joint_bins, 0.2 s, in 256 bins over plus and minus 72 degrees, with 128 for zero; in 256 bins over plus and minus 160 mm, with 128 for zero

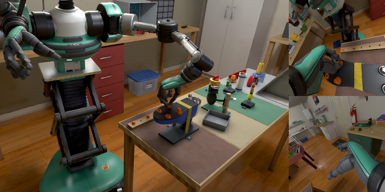R joints 62 64 -35 133 -141 78 -60, 527 -187 409, 63 56 -54, 70 -72 6, 96, tips 15 -12 123, 21 106 124, 4 106 125, -13 107 122, -28 104 102. L joints 96 43 -99 61 127 -101 -119, 504 264 167, 0 -1 -100, 75 67 -1, 3, tips 20 -39 123, 24 -56 125, 5 -56 124, -10 -43 56, -22 -42 51. Torso joints 267. Base. Camera 1135 -254 614, -75 47 -46, 51 86 5

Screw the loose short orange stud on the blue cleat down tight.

128 128 128 128 128 128 128 255 128 128 128 128 128 128 128 128 128 128 128 128 128 128 128 128 128 128 128 128 128 128 0 133 143 135 129 120 130 128 121 131 128 128 128 128 128 128 128 128 128 128
